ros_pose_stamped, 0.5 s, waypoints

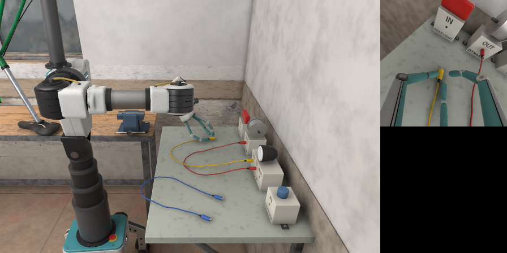R 592 129 29, 69 -6 -72, -9 -100 1, 30, tips 0 -21 199, 18 11 200, -18 11 200. Base. Camera 384 -1026 696, 8 88 -47, 100 -9 1
pose: {position: {x: 0.5918, y: 0.1291, z: 0.0289}, orientation: {x: 0.927, y: -0.039, z: 0.371, w: 0.019}}
gripper: {position: 0.0296}
thumb: {thumb_x: 0.0000, thumb_y: -0.0214, thumb_z: 0.1993}
index: {index_x: 0.0181, index_y: 0.0109, index_z: 0.1995}
middle: {middle_x: -0.0179, middle_y: 0.0112, middle_z: 0.1996}
base: {forward: 0.0000, left: 0.0000, turn_left: 0.000}

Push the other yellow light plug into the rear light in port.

pose: {position: {x: 0.5931, y: 0.1292, z: 0.0119}, orientation: {x: 0.928, y: -0.038, z: 0.371, w: 0.017}}
gripper: {position: 0.0318}
thumb: {thumb_x: 0.0000, thumb_y: -0.0215, thumb_z: 0.1995}
index: {index_x: 0.0184, index_y: 0.0110, index_z: 0.1996}
middle: {middle_x: -0.0227, middle_y: 0.0104, middle_z: 0.2005}
base: {forward: 0.0001, left: 0.0001, turn_left: 0.000}
